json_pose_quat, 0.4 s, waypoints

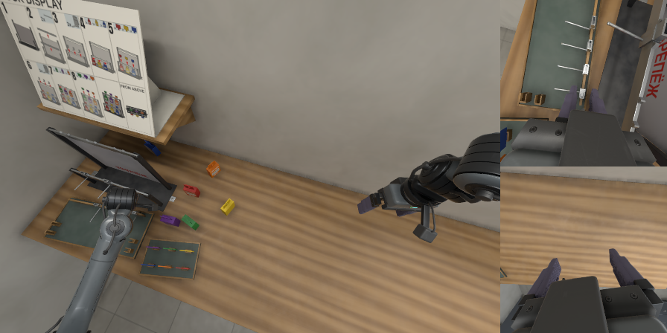R 391 -349 306, 0 0 -100, 0 -100 0, 94. L 389 492 95, 6 46 -89, 99 -14 0, 26. Head 4 62. Camera 224 4 826, 47 3 -88, 7 -100 0
{"right": {"position": [0.391, -0.349, 0.306], "rotation": [0.000, 1.000, 0.000, 0.000], "gripper": 0.094}, "left": {"position": [0.389, 0.492, 0.095], "rotation": [0.157, -0.734, -0.636, -0.177], "gripper": 0.026}, "head": [0.068, 1.081]}

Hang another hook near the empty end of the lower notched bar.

{"right": {"rotation": [0.000, 1.000, -0.001, 0.000]}, "left": {"position": [0.390, 0.488, 0.050], "rotation": [0.159, -0.732, -0.637, -0.183]}}
